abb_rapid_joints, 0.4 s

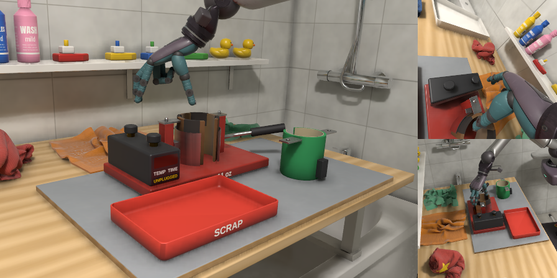R joints -3 54 50 69 -43 37 4, 620 373 182, 0 0 -100, 66 75 0, 96, tips 15 -12 123, 23 105 124, 6 106 125, -10 40 66, -22 40 59. Torso joints 684. Camera -112 792 324, 78 -57 -26, -59 -81 4
MoveAbsJ [-3.0,53.8,50.0,69.2,-42.7,36.9,4.2], vmax, fine, tool0;
g_MoveTo 96.0;
Set_thumb [14.6,-11.9,123.1];
Set_index [23.4,105.5,124.4];
Set_middle [6.1,106.4,125.1];
Set_ring [-10.3,40.5,66.0];
Set_little [-21.8,39.5,59.2];
Set_torso [684.3];

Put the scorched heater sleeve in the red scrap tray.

MoveAbsJ [5.0,46.4,47.4,82.3,-41.7,30.0,9.5], vmax, fine, tool0;
Set_thumb [14.7,-11.8,123.2];
Set_index [23.4,105.6,124.5];
Set_middle [6.0,106.6,125.0];
Set_ring [-10.3,40.5,66.1];
Set_little [-21.9,39.7,58.7];
